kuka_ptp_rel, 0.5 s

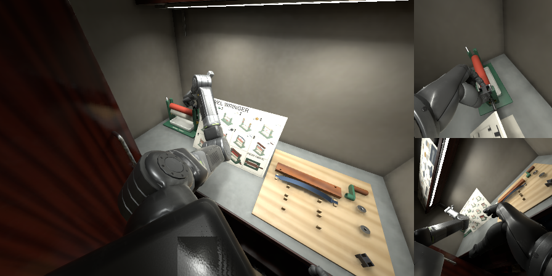R joints -31 12 -3 139 -86 58 -162, 197 -21 182, -28 96 6, 96 27 3, 96, tips 15 -12 123, 21 106 124, 4 106 125, -13 107 122, -28 104 102. L joints 49 28 56 85 -46 -88 43, 301 763 190, 29 17 -94, 50 -87 0, 7, tips 16 -32 124, 16 -63 125, 7 -45 63, -10 -43 56, -22 -42 51. Torso joints 388. Base. Head 63 41. Camera 27 77 588, 34 67 -66, 89 -45 0

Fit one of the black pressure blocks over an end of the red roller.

L: PTP_REL {A1 -1.21, A2 -0.77, A3 0.95, A4 -0.12, A5 0.40, A6 1.26, A7 0.68}
L: GRIP(0.0)
